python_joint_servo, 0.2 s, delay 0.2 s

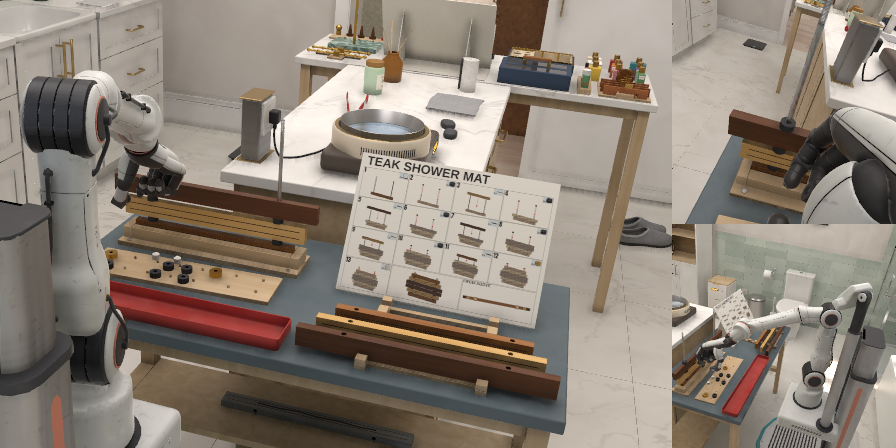R joints -16 -7 121 -6 29 21, 578 198 148, 5 34 -94, 99 -13 1, 16, tips 24 40 154, 24 93 157, 9 62 105, -14 57 94, -31 56 85. Torso joints 284. Base. Camera -881 -625 856, 88 23 -41, 28 -96 7
arm.servo_j([-0.280, -0.130, 2.104, -0.100, 0.509, 0.373])
arm.gripper.move(0.016)
arm.move_thumb(0.024, 0.040, 0.154)
arm.move_index(0.024, 0.093, 0.157)
arm.move_middle(0.009, 0.062, 0.105)
arm.move_ring(-0.014, 0.057, 0.094)
arm.move_little(-0.031, 0.056, 0.085)
torso.move(0.284)
base.move(0.000, 0.000, 0.000)

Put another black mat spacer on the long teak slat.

arm.servo_j([-0.443, -0.154, 2.247, -0.651, 0.473, 1.149])
arm.move_thumb(0.025, 0.040, 0.154)
arm.move_little(-0.030, 0.056, 0.084)
